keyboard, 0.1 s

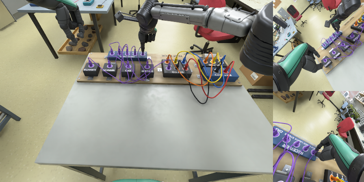R 34 332 556, 0 100 1, 12 0 99, 0, tips 16 38 124, 19 52 125, 7 45 63, -10 43 56, -22 42 51. L -195 197 401, 6 100 -4, -26 -2 -97, 13, tips 15 -27 124, 15 -67 125, 7 -43 74, -10 -40 66, -22 -39 59. Base. Head 0 40. Camera 402, 0 77 64, 100 0 0

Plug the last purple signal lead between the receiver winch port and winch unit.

L> x1
